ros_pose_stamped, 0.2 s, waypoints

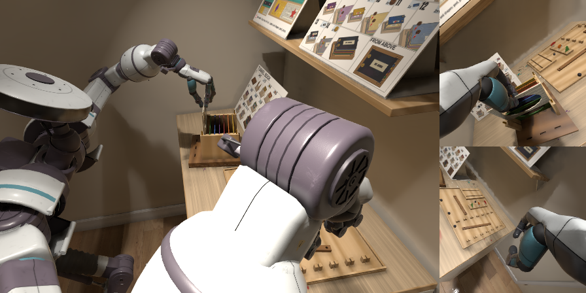R 685 -451 384, 0 1 -100, 87 50 0, 12, tips 24 35 133, 26 81 135, 9 54 93. L 587 393 252, 10 -1 -99, -99 12 -10, 0, tips 22 -46 153, 30 -64 155, 6 -65 154. Base. Camera 501 -715 746, 11 83 -54, 99 -16 -5
right_pose: {position: {x: 0.6849, y: -0.4506, z: 0.3842}, orientation: {x: -0.501, y: -0.866, z: -0.003, w: 0.003}}
right_gripper: {position: 0.0118}
right_thumb: {thumb_x: 0.0238, thumb_y: 0.0352, thumb_z: 0.1331}
right_index: {index_x: 0.0258, index_y: 0.0808, index_z: 0.1353}
right_middle: {middle_x: 0.0088, middle_y: 0.0542, middle_z: 0.0928}
left_pose: {position: {x: 0.5872, y: 0.3933, z: 0.2518}, orientation: {x: -0.662, y: 0.748, z: -0.037, w: 0.035}}
left_gripper: {position: 0.0000}
left_thumb: {thumb_x: 0.0218, thumb_y: -0.0464, thumb_z: 0.1532}
left_index: {index_x: 0.0305, index_y: -0.0635, index_z: 0.1550}
left_middle: {middle_x: 0.0059, middle_y: -0.0651, middle_z: 0.1543}
base: {forward: 0.0000, left: 0.0000, turn_left: 0.000}

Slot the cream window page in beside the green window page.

right_pose: {position: {x: 0.6851, y: -0.4506, z: 0.3839}, orientation: {x: -0.501, y: -0.866, z: -0.002, w: 0.003}}
right_gripper: {position: 0.0123}
right_index: {index_x: 0.0257, index_y: 0.0807, index_z: 0.1353}
right_middle: {middle_x: 0.0088, middle_y: 0.0544, middle_z: 0.0924}
left_pose: {position: {x: 0.5872, y: 0.3933, z: 0.2413}, orientation: {x: -0.662, y: 0.748, z: -0.038, w: 0.035}}
left_thumb: {thumb_x: 0.0236, thumb_y: -0.0613, thumb_z: 0.1481}
left_index: {index_x: 0.0293, index_y: -0.0538, index_z: 0.1511}
left_middle: {middle_x: 0.0057, middle_y: -0.0607, middle_z: 0.1523}
